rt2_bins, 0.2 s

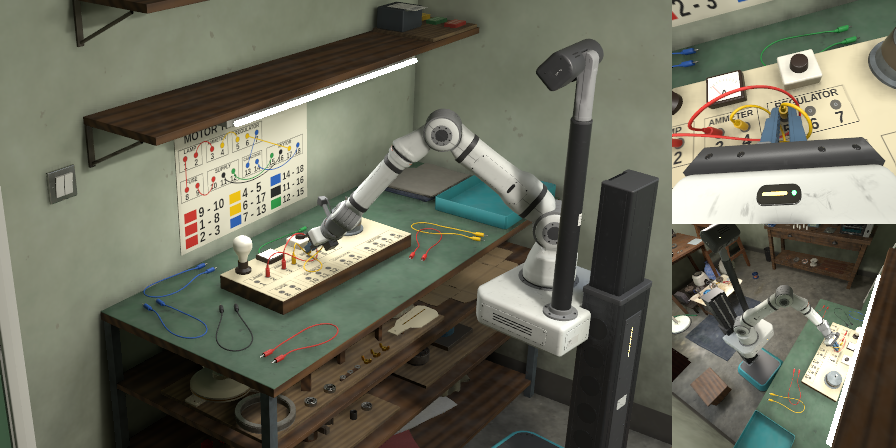R 685 317 78, 72 -6 -69, -8 -100 0, 12. Base. Camera -1267 2177 1337, 65 -65 -40, -71 -71 1

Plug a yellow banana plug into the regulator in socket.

0 128 128 126 128 128 128 255 128 128 128
